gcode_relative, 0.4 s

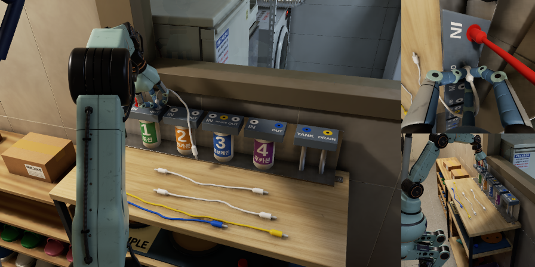R 582 189 168, 33 -12 -93, 87 -33 35, 8, tips 0 -11 142, 10 7 144, -10 8 145. Base. Camera -277 -303 718, 76 31 -57, 34 -94 -5

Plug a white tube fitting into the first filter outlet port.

G91 G1 X-1.1 Y0.2 Z17.4 A0.0 B0.0 C0.0 S31.2
